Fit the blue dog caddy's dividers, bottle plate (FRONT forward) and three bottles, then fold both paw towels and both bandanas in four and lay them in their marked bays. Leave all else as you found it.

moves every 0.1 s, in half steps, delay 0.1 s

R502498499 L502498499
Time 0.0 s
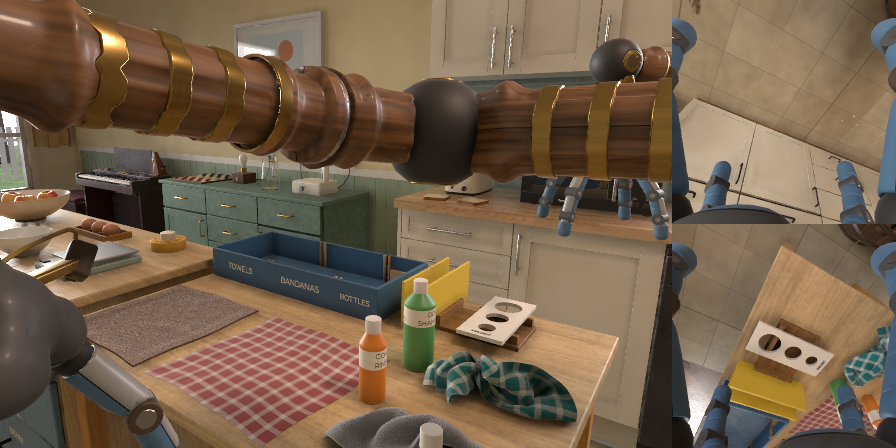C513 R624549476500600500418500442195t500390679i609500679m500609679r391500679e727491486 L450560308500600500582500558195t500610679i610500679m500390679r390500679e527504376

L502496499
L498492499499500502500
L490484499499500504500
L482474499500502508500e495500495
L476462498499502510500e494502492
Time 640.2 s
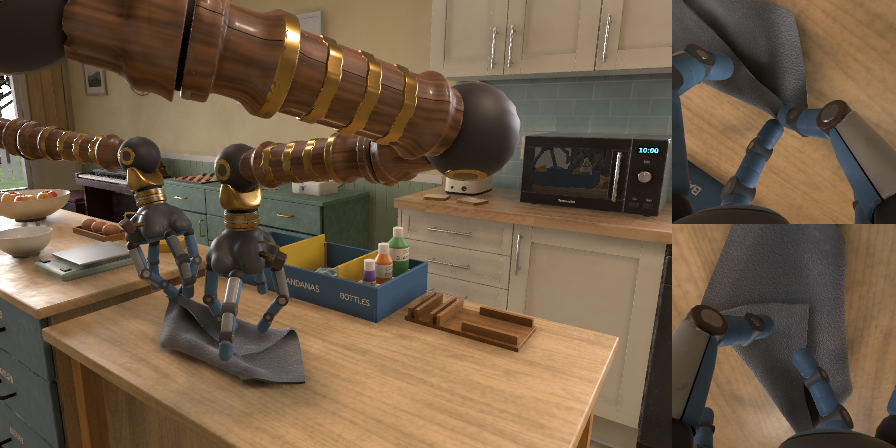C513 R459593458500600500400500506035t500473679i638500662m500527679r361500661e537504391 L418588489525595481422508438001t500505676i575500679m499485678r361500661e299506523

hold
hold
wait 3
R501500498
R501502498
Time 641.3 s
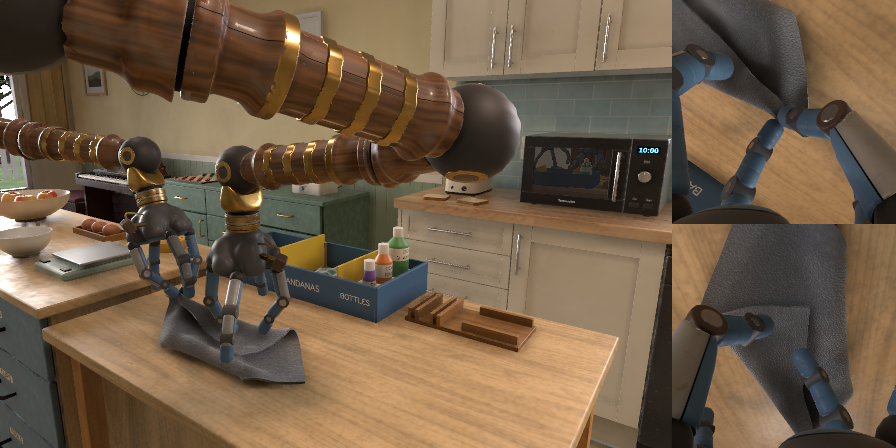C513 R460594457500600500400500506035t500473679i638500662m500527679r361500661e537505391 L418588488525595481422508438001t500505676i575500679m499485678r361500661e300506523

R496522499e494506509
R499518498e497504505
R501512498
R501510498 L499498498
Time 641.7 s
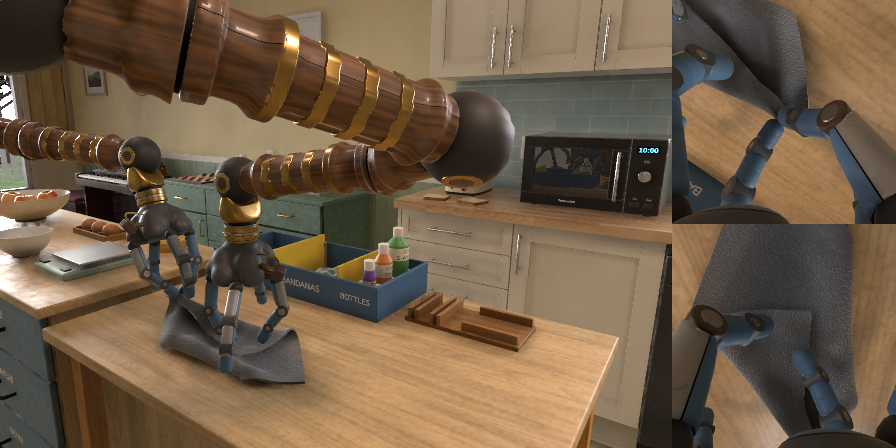C513 R459599458500600500400500506035t500473679i638500662m500527679r361500661e536507392 L418588488525595481422508438001t500505676i575500679m499485678r361500661e300506523

R499512498
R499510498
R501508498
R501506498
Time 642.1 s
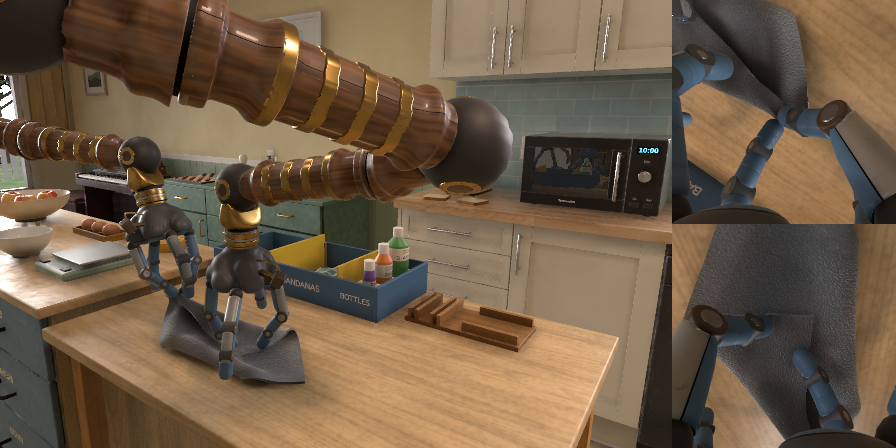C513 R459601458500600500400500506035t500473679i638500662m500527679r361500661e536509392 L418588488525595481422508438001t500505676i575500679m499485678r361500661e300506523

R501504496
hold
hold
R501502498t500509501m500493500
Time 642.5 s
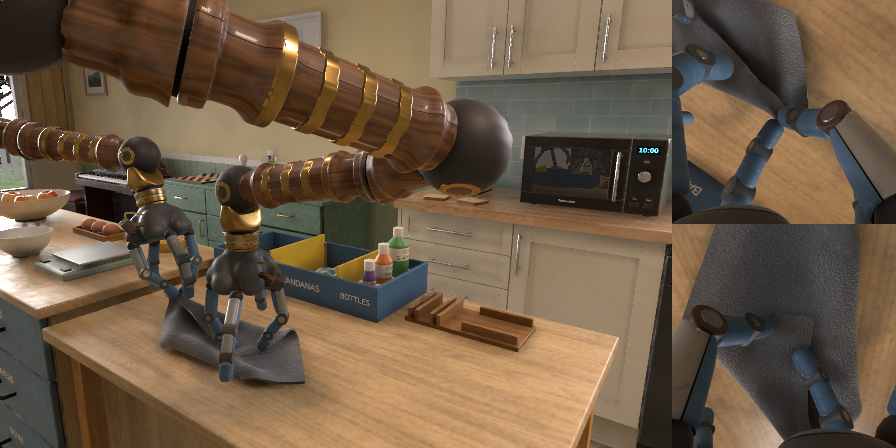C513 R459602458500600500400500506034t500473679i638500662m500527679r361500661e536509391 L418588488525595481422508438001t500505676i575500679m499485678r361500661e300506523

Rt500512499m500492499
Rt500512498m500491498
Rt500516494m500490496
Rt500516493m500489496
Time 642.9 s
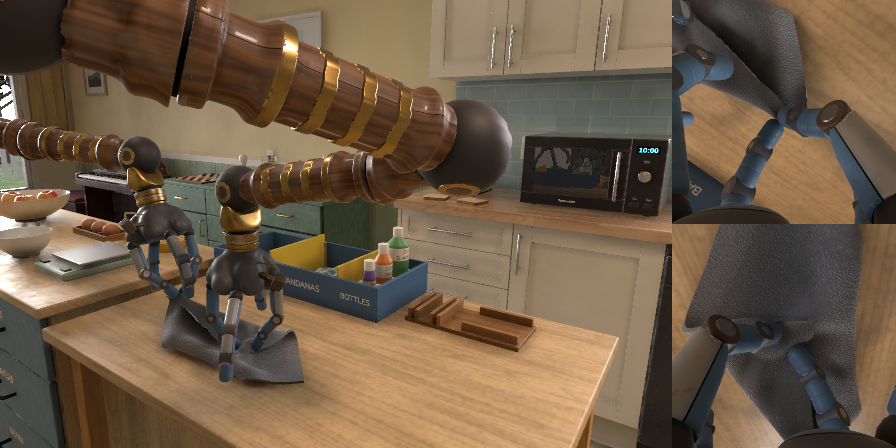C513 R459602458500600500400500506012t500487677i638500662m500519677r361500661e536509391 L418588488525595481422508438001t500505676i575500679m499485678r361500661e300506523

Rt500516493m500490496
Rt500513494m500490496
Rm500489495
hold
hold
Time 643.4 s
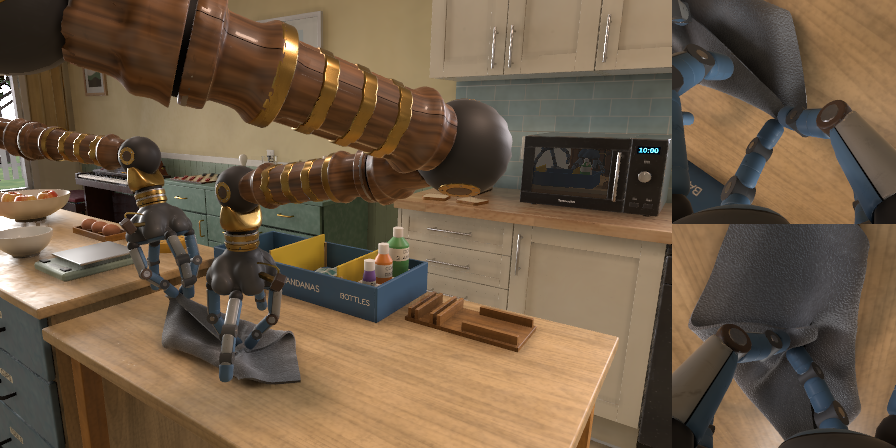C513 R459602458500600500400500506003t500495675i638500662m500518678r361500661e536509391 L418588488525595481422508438001t500505676i575500679m499485678r361500661e300506523

R501498496t500510493
R501496496
R501490496
R501484496
R501478496
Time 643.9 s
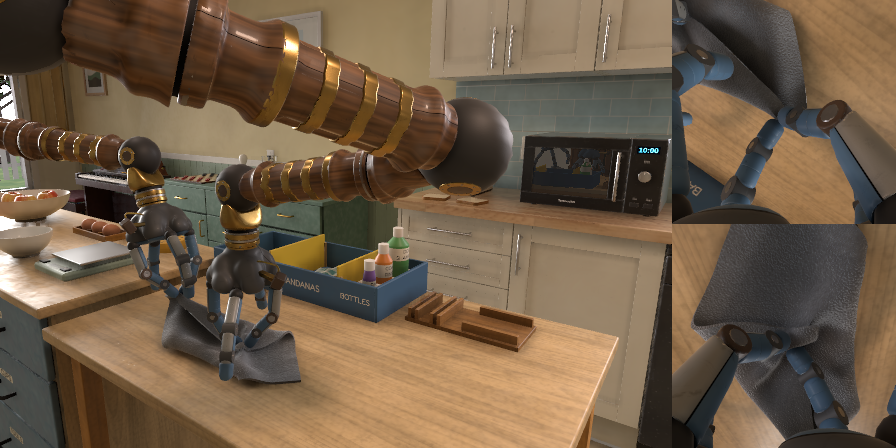C513 R459600458500600500400500506003t500496675i638500662m500518678r361500661e536508391 L418588488525595481422508438001t500505676i575500679m499485678r361500661e300506523

R501474498
R501474498
R501476496
R503476495m500488494
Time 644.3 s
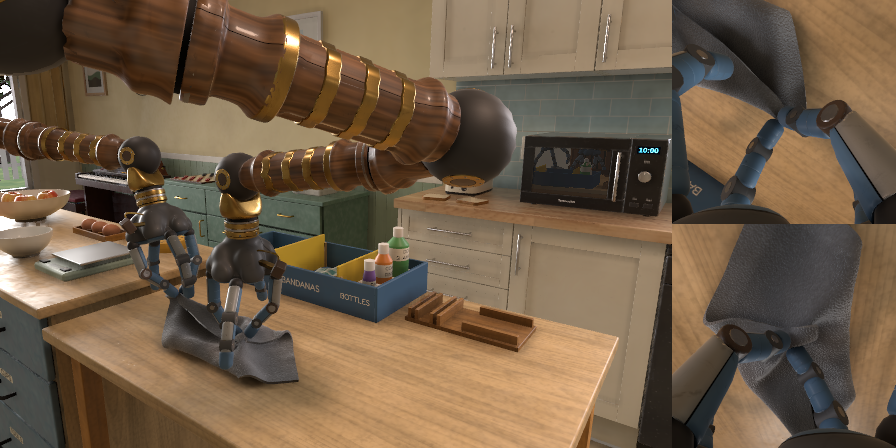C513 R459596458500600500400500506003t500495675i638500662m500518678r361500661e537506391 L418588488525595481422508438001t500505676i575500679m499485678r361500661e300506523

R506474493500498500500
R506474493500496500500
R504476493
R504478493500498500500
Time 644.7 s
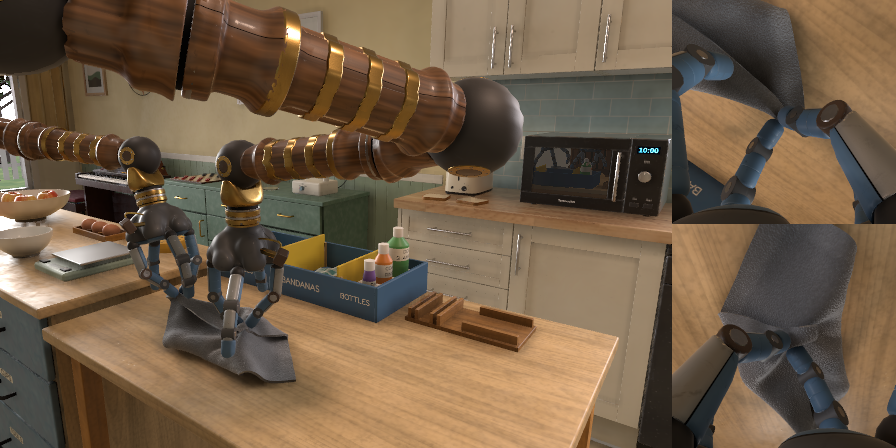C513 R460590457500600500400500504003t500495675i638500662m500518678r361500661e538502390 L418588488525595481422508438001t500505676i575500679m499485678r361500661e300506523

R505482495500498500500
R503486497
R501492496
R501496496
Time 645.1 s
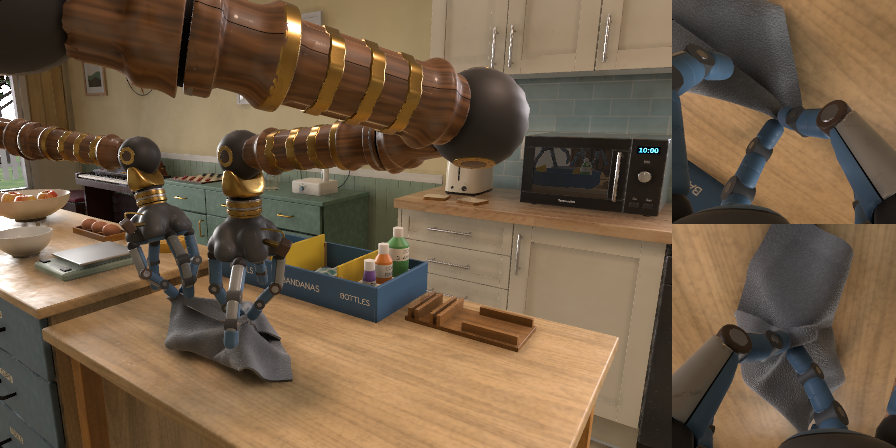C513 R461587457500600500400500503003t500495675i638500662m499518678r361500661e539501389 L418588488525595481422508438001t500505676i575500679m499485678r361500661e300506523

hold
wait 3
R497498495
R494498492 L501500496
R490496485e499494504 L500500494
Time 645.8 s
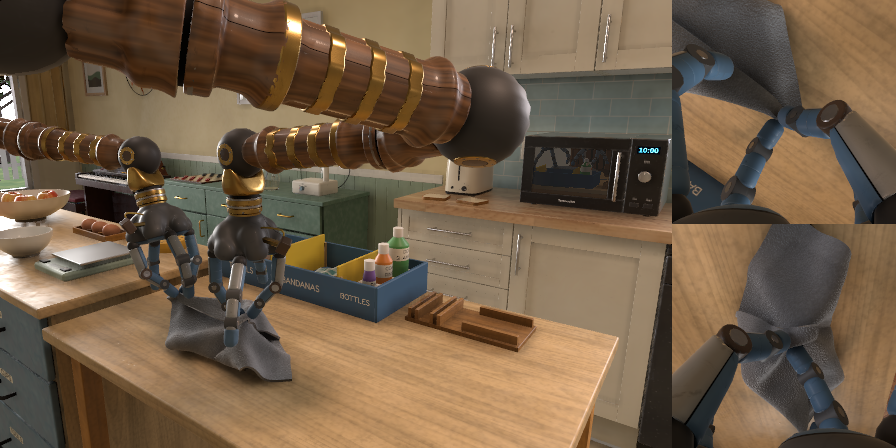C513 R461586456500600500400500503003t500495675i638500662m499518678r361500661e539501389 L418588488525595481422508438001t500505676i575500679m499485678r361500661e300506523

R487496480 L498498491
R483494477 L499498489
R478494474 L501500490
R478494474 L501500490
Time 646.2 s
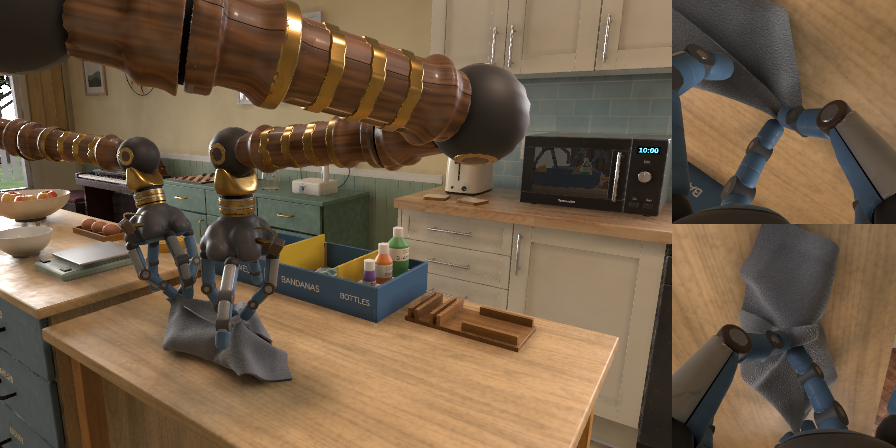C513 R457585452500600500400500503003t500495675i638500662m499518678r361500661e539500389 L418588487525595481422508438001t500505676i575500679m499485678r361500661e300507523

R478496474 L499500489
R478496474 L499500489
R479498472 L499500487
R479502472 L499500487
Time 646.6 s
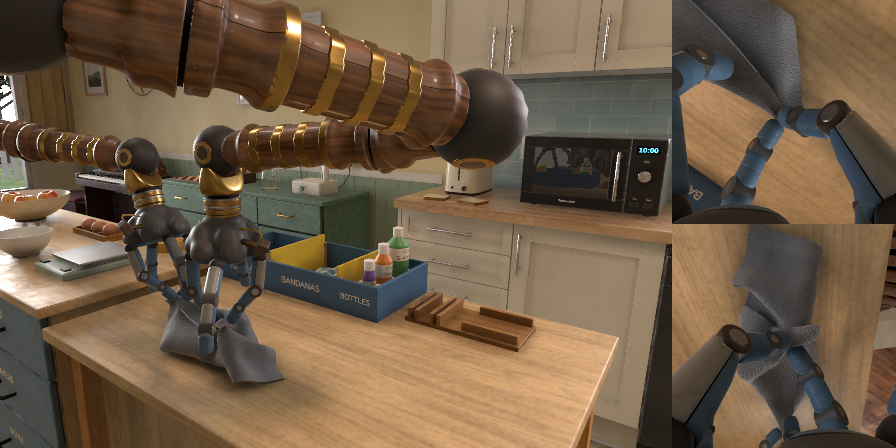C513 R452585447500600500400500503003t500495675i638500662m499518678r361500661e538502390 L418589485525595481422508438001t500505676i575500679m499485678r361500661e300507523

R478506474 L499500487
R480510474 L501500490
R481514476 L501500490
R481518478 L499500489
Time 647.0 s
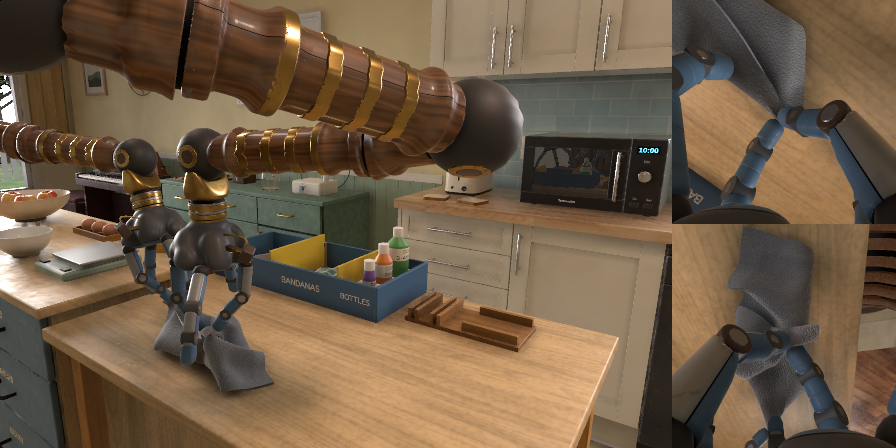C513 R448587441500600500400500503003t500495675i638500662m499518678r361500661e537505390 L418589483525595481422508438001t500505676i575500679m499485678r361500661e301508522

R483520479 L499498489
R483522479500498500500 L501498490
R483522479 L501500490
R485522479 L499500489
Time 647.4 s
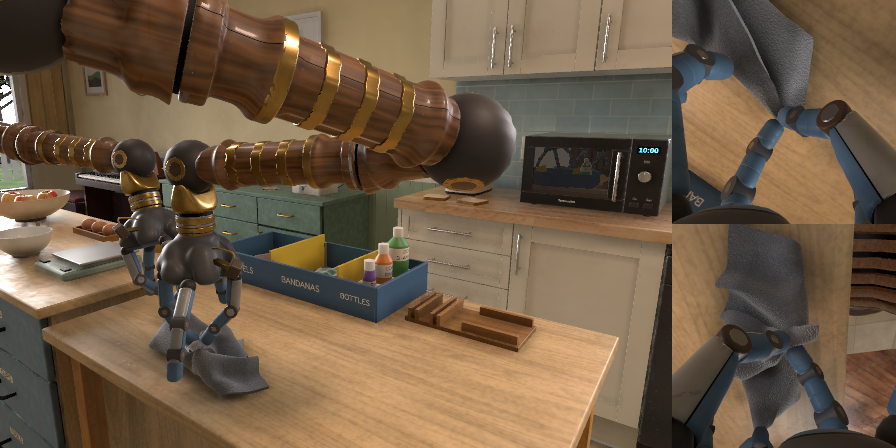C513 R444592437500600500400500502003t500495675i638500662m499518678r361500661e536509391 L418589481525595481422508438001t500505676i575500679m499485678r361500661e301509522

R485522479 L499500489
R486520482 L500500492
R488516484e495508505 L500500492
R491512487
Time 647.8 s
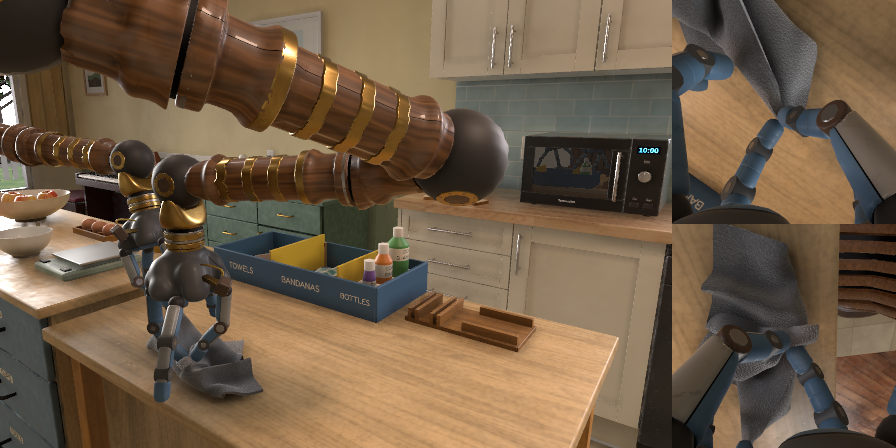C513 R441596434500600500400500502003t500495675i638500662m499518678r361500661e534512392 L417589480525595481422508438001t500505676i575500679m499485678r361500661e301510522

R496506493 L499498496
R499502496
hold
hold
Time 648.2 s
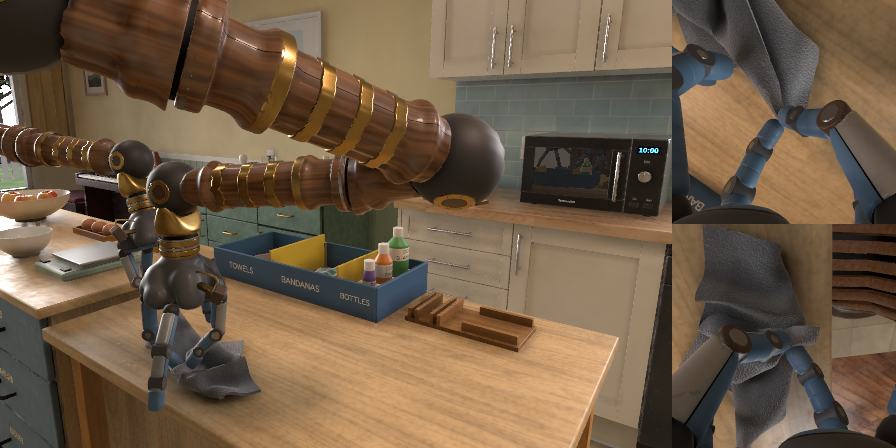C513 R440598433500600500400500502003t500496675i638500662m499518678r361500661e534513392 L417590479525595481422508438001t500505676i575500679m499485678r361500661e301510522

hold
Rt500499498m501501499
Rt500491500m501507500
Rt500491500
Rt500489501m501508500
Rt500486503m500507501
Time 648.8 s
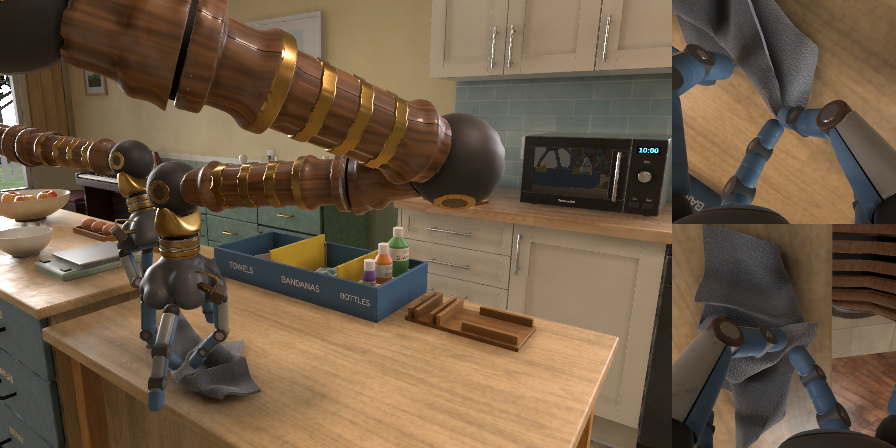C513 R440598433500600500400500502017t500487675i638500662m500524678r361500661e534513392 L417589480525595481422508438001t500505676i575500679m499485678r361500661e301510522

Rt500484504
hold
hold
hold
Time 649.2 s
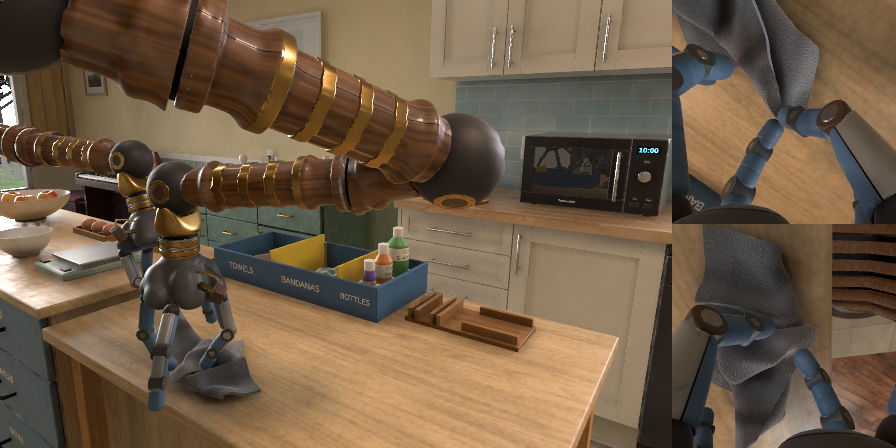C513 R440598433500600500400500502039t500471679i638500662m500529679r361500661e534513392 L417589480525595481422508438001t500505676i575500679m499485678r361500661e301510522

hold
R499494498
R499488496500502500500
R499478496 L498498499
R501468498501502498500
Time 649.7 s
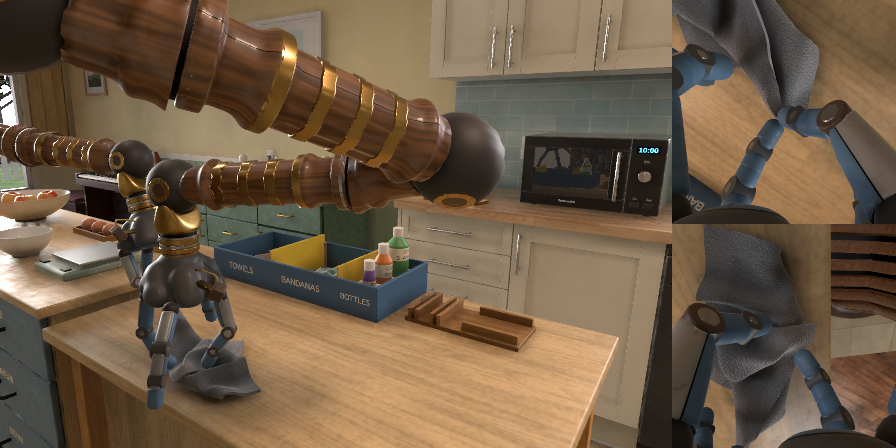C513 R440596433500600500400500503040t500470679i638500662m500529679r361500661e534512392 L417589480525595481422508438001t500505676i575500679m499485678r361500661e301510522

R500458500500504500500 L496500501
R499456502500506500500 L493500502
R505460512500512500500 L490498506500502500500e494488500
R510466523502516501500 L490498508e491486502
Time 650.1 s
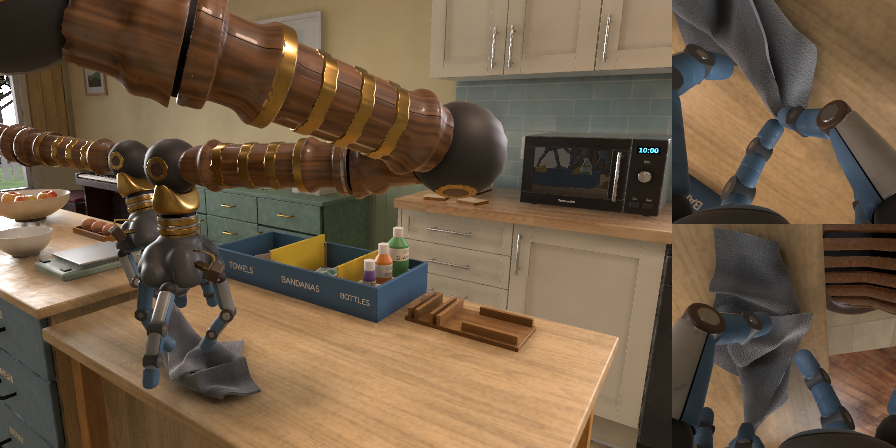C513 R440587433500600500400500507040t500470679i638500662m500529679r361500661e535508393 L416590480525595481422508438001t500505676i575500679m499485678r361500661e299508522

R514474533502520501500 L490498508502502501500
R517482538500522500500 L488498505502504501500
R518484540500522500500 L488498507501504498500
R516486540500522500500 L487500509501504498500
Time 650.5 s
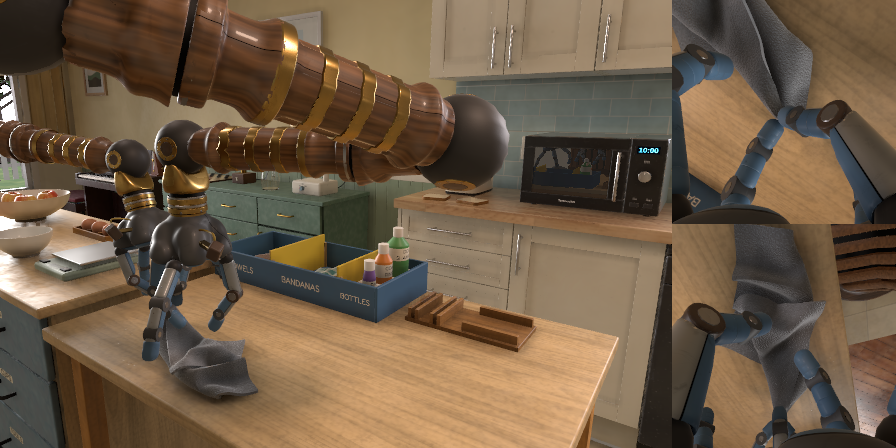C513 R443582441500600500403500523040t500470679i638500662m500529679r361500661e535508393 L414589483524595481420508440001t500505676i575500679m499485678r361500661e296506521

R516490540500522500500 L487500509
R518496540500524500500 L487498509502504501500
R518502540502524499500 L489498510
R517508538502522499500e496502507 L489498510500502500500
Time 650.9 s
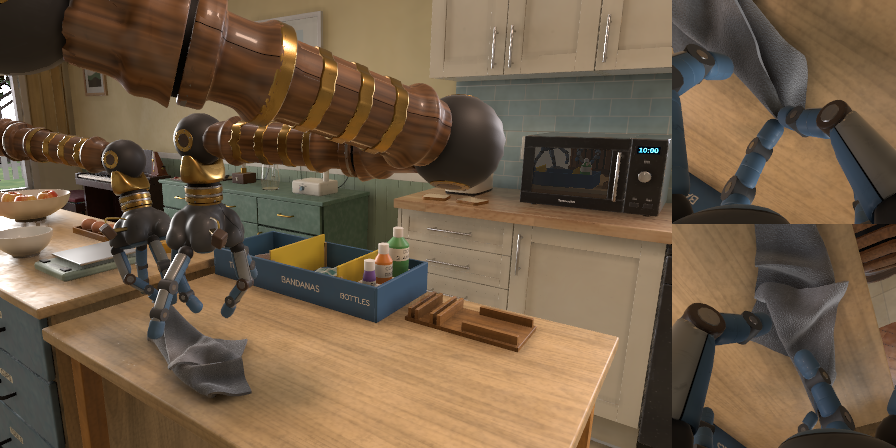C513 R447580451500600499408500540040t500470679i638500662m500529679r361500661e534509395 L411590485524595481419509442001t500505676i575500679m499485678r361500661e293504520

R517514538502522501500 L487498509500502500500
R517518538500522500500 L487498509502504499500
R514518533500520500500 L490500506
R512516526502516499500 L493498504
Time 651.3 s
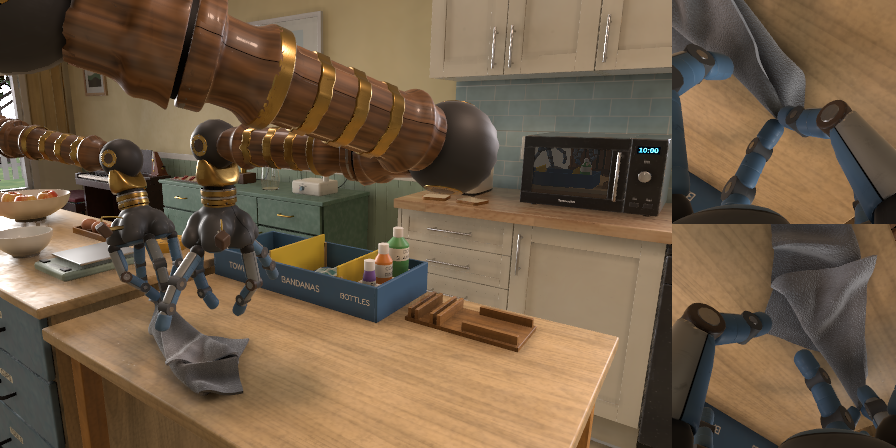C513 R451584460500600499416501554040t500470679i638500662m500529679r361500661e533511397 L408590488525595481418510444001t500505676i575500679m499485678r361500661e290503519

R510510517502512499500 L495498503
R506506510502508501500 L498498501500502500500
hold
hold
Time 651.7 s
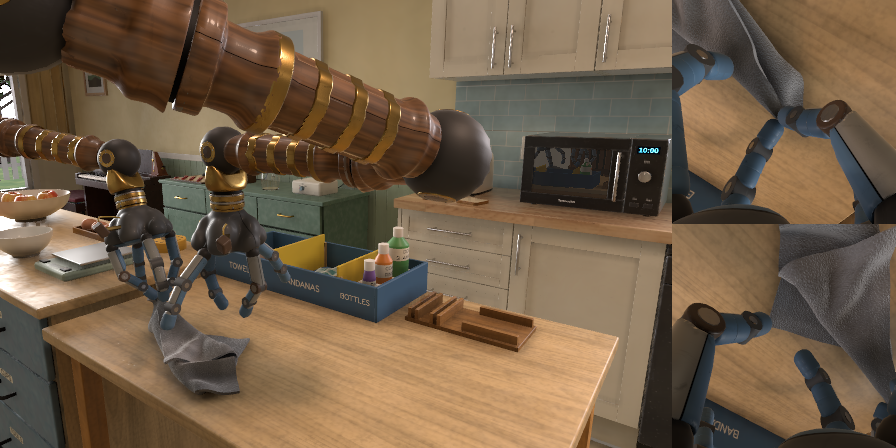C513 R453586464500600500421500561040t500470679i638500662m500529679r361500661e532512397 L407590489525595481417510445001t500505676i575500679m499485678r361500661e289502519

hold
hold
hold
R501502498500502500500
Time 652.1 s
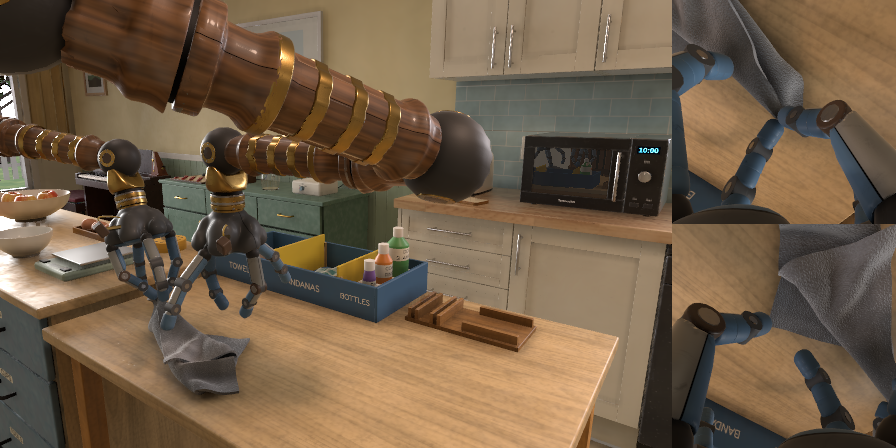C513 R452586464500600500421500561040t500470679i638500662m500529679r361500661e532512397 L407590489525595481417510445001t500505676i575500679m499485678r361500661e289502519

R499506498500504500500
R496512499499510502500
R496518499498514501500
R496524499498518501500
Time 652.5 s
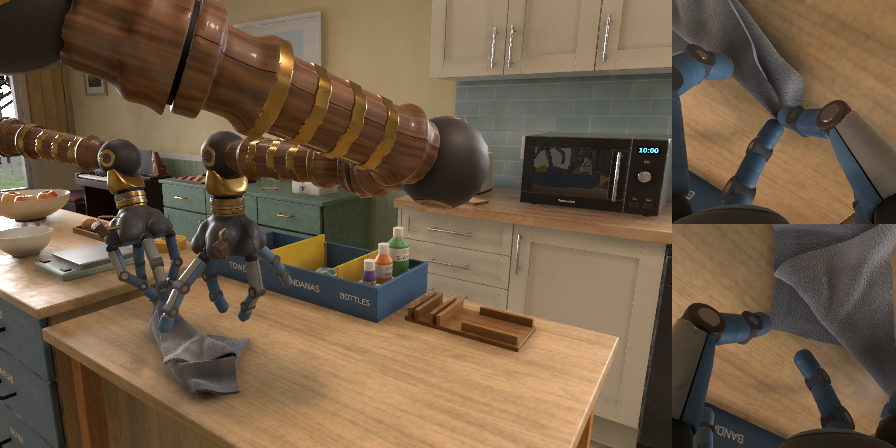C513 R452589464499600499425500566040t500470679i638500662m500529679r361500661e531515397 L407590489525595481417510445001t500505676i575500679m499485678r361500661e289502519

R494528500499520504500
R494530500499522504500
R496528499498520501500e492520498
R496526499498516501500e492516500
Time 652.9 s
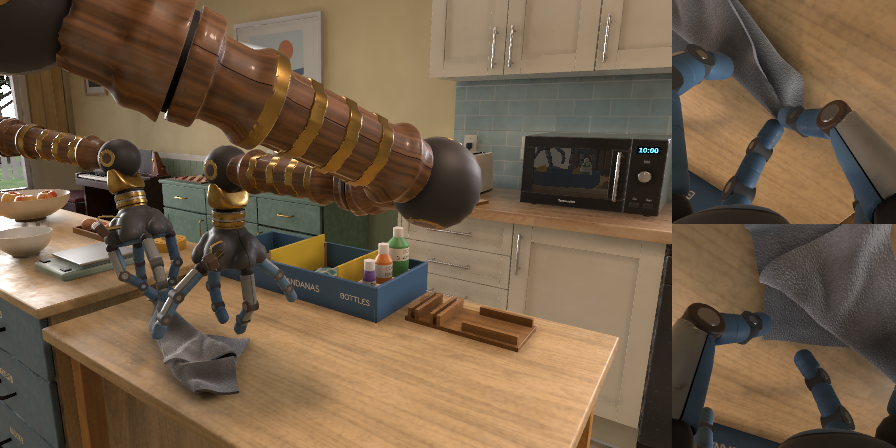C513 R451596464497600497437500577040t500470679i638500662m500529679r361500661e529521396 L407590489525595481417510445001t500505676i575500679m499485678r361500661e289502519

R496522499499510502500e495514497
R499518498
R501516496500502500500
R501514498
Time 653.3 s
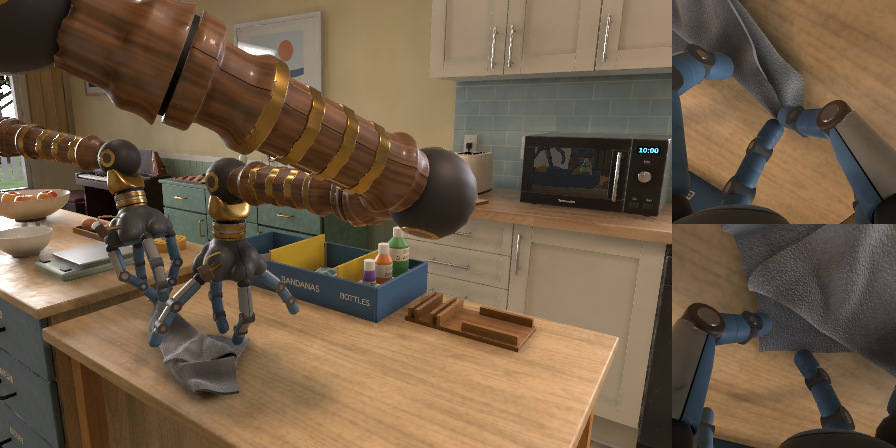C513 R450600465496600497441500581040t500470679i638500662m500529679r361500661e528523395 L407590489525595481417510445001t500505676i575500679m499485678r361500661e289502519

R499514498
R499512498
R501510496
R501508496
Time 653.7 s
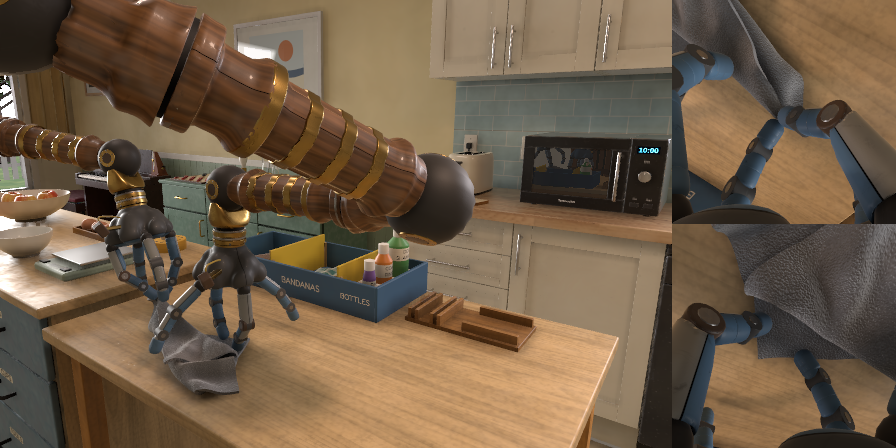C513 R450603465496600497441500581040t500470679i638500662m500529679r361500661e527525395 L407590489525595481417510445001t500505676i575500679m499485678r361500661e289502519

hold
R501504498
hold
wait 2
Rt500511500m500493500
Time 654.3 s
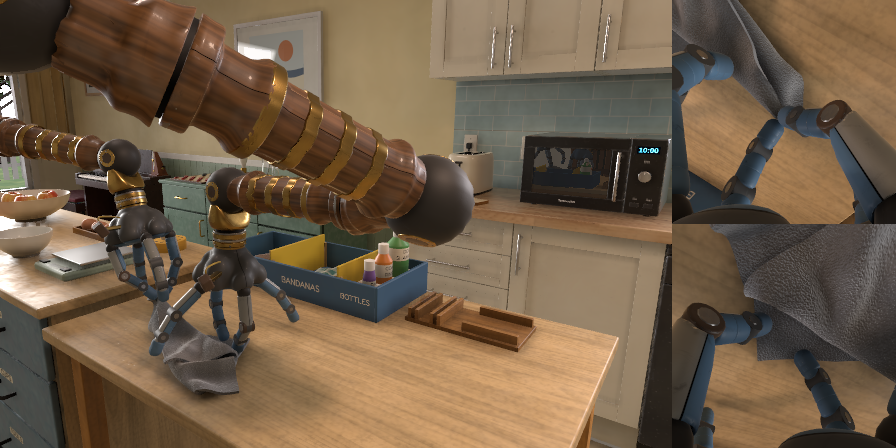C513 R450604465496600497441500581039t500470679i638500662m500529678r361500661e527525395 L407590489525595481417510445001t500505676i575500679m499485678r361500661e289502519

Rt500512499
Rt500512499m500493500
Rt500514497m500491498
Rt500514495m500490497
